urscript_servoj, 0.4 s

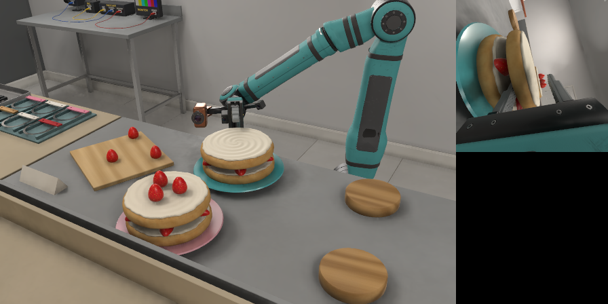R joints 83 -11 136 82 99 -35, 321 -332 103, 95 32 -2, 2 1 100, 62. Camera 1494 57 699, -83 -30 -48, -31 95 -5
servoj([1.4510, -0.2004, 2.3727, 1.4375, 1.7244, -0.6135])
rq_move(112)

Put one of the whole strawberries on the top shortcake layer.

servoj([1.5656, -0.1805, 2.3483, 1.3710, 1.8192, -0.6246])
